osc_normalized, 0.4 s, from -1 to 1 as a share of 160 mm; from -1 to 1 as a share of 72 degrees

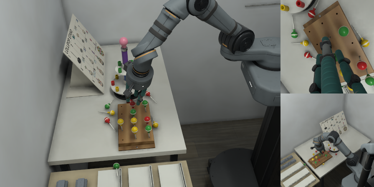R 622 89 130, 19 -31 -93, -95 -31 -9, 36. Base. Camera 522 1007 906, 6 -77 -63, -100 -4 -4

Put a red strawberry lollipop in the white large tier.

[0.033, -0.056, -0.134, 0.000, 0.000, 0.000, 0.43, 0.000, 0.000, 0.000]
